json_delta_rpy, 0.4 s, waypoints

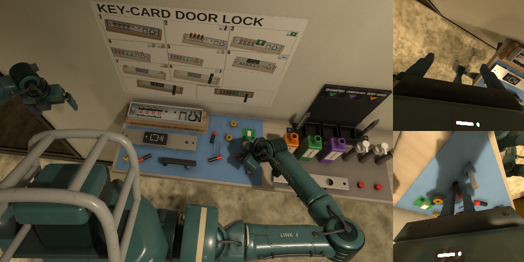R 378 -337 24, 17 34 -93, -88 47 1, 19. L 427 324 161, 9 2 -100, 25 -97 0, 110. Base. Camera -27 -214 1034, 44 5 -90, 12 -99 0

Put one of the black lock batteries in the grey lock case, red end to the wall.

{"right": {"position": {"x": 2.0, "y": 2.5, "z": 25.5}, "rotation": {"roll": 1.6, "pitch": -0.9, "yaw": 0.0}, "grip": 0.22}, "left": {"position": {"x": -0.1, "y": 0.0, "z": 0.0}}, "base": {"forward": -0.2, "left": -0.2, "turn_left": 0.0}}
